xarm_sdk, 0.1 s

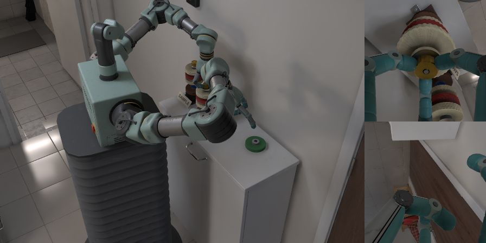R 433 -259 319, 41 -11 -91, 88 -22 42, 91, tips 0 27 98, 58 33 147, -58 33 147. L 471 125 207, 0 0 -100, -99 -12 0, 24, tips 0 21 132, 16 -11 132, -17 -9 132. Base. Camera -183 -1300 1307, 27 72 -64, 93 -37 -2
right.set_servo_cartesian([433.2, -258.8, 319.4, 155.1, 0.2, 75.7])
right.set_gripper_position(547)
right.move_thumb(0.0, 27.2, 98.1)
right.move_index(58.2, 33.4, 146.8)
right.move_middle(-57.9, 33.2, 146.6)
left.set_servo_cartesian([470.5, 125.1, 206.6, -179.9, 0.1, -83.2])
left.set_gripper_position(143)
left.move_thumb(0.0, 21.5, 132.0)
left.move_index(15.8, -11.1, 132.3)
left.move_middle(-16.8, -9.4, 132.3)
base.move(0.0, 0.0, 0.0)

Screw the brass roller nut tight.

right.set_servo_cartesian([433.2, -259.0, 319.4, 155.1, 0.2, 75.7])
right.move_thumb(0.0, 27.2, 100.0)
right.move_index(58.7, 33.3, 147.0)
right.move_middle(-58.6, 33.7, 147.1)
left.set_servo_cartesian([470.3, 125.0, 206.3, -180.0, 0.2, -83.6])
left.set_gripper_position(162)
left.move_thumb(0.0, 23.5, 132.1)
left.move_index(17.8, -12.2, 132.3)
left.move_middle(-19.0, -10.2, 132.3)
